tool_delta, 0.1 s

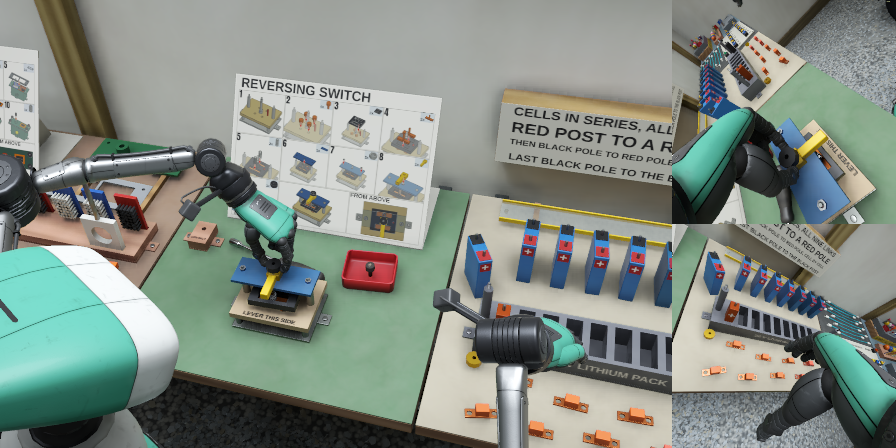R 218 857 585, 0 100 0, 69 0 73, 96, tips 15 -12 123, 21 106 124, 4 106 125, -13 107 122, -28 104 102. L -157 948 896, -1 100 0, -90 -1 43, 13, tips 16 -27 124, 15 -64 125, 7 -45 63, -10 -42 56, -22 -42 51. Base. Camera 1926, -4 69 72, 100 5 0

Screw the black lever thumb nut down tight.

R499500500500500500500 L502499499500500557487t501489497i502511497m500500500r500500500l501501501 B500500500
